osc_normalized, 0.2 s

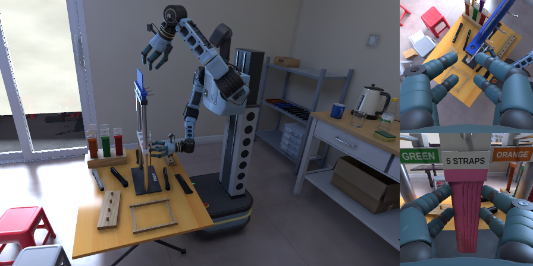R 467 48 656, 100 -2 -1, -2 -100 0, 35, tips 19 -26 130, 19 26 131, -19 25 131, -19 -26 131. L 488 225 1151, 33 -44 -84, -80 -60 0, 22, tips 19 19 131, 19 -19 131, -19 -20 131, -19 19 130. Base. Camera 660 1246 1303, -34 -85 -40, -94 34 6

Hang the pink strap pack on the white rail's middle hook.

[0.029, -0.001, -0.018, 0.000, 0.000, 0.000, 0.64, 0.000, 0.000, 0.000, 0.000, 0.000, 0.000, 0.000, 0.000, 0.000, 0.000, 0.000, 0.000, 0.000, 0.000, 0.000, 0.000, 0.000, 0.000, 0.59, 0.000, 0.000, 0.000, 0.000, 0.000, 0.000, 0.000, 0.000, 0.000, 0.000, 0.000, 0.000, 0.000, 0.000, 0.000]
